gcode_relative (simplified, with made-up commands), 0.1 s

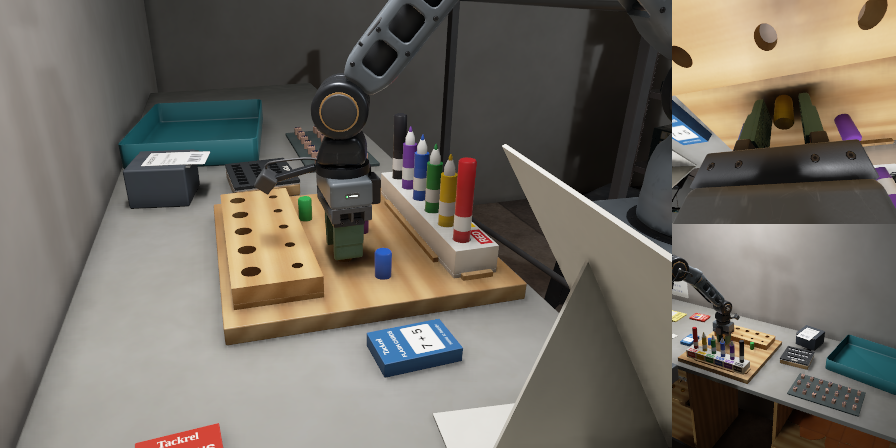R 497 -113 49, 0 0 -100, 7 -100 0, 36. Base. Camera 610 550 386, -14 -90 -42, -99 16 -2

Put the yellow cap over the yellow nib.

G91 G1 X0.0 Y0.0 Z0.0 A0.0 B0.0 C0.0 S0.4
